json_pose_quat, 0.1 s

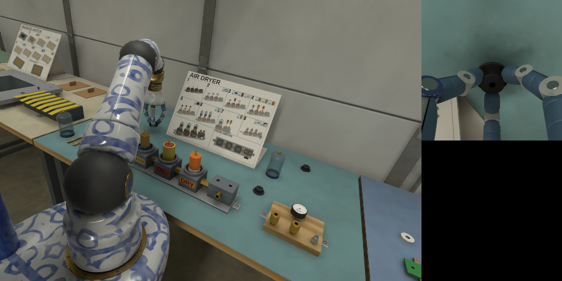R 587 324 48, 1 1 -100, 84 55 1, 22, tips 0 -18 146, 18 10 147, -16 10 147. Base. Camera -152 -301 510, 80 36 -48, 47 -87 13
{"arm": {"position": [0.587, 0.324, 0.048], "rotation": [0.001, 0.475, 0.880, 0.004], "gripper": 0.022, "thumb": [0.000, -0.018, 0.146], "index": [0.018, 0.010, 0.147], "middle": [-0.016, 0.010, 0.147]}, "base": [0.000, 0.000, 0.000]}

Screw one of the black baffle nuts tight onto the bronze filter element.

{"arm": {"position": [0.568, 0.312, 0.069], "rotation": [0.000, 0.414, 0.910, 0.002], "gripper": 0.008, "thumb": [0.000, -0.002, 0.138], "index": [-0.004, -0.003, 0.134], "middle": [0.005, -0.003, 0.134]}}
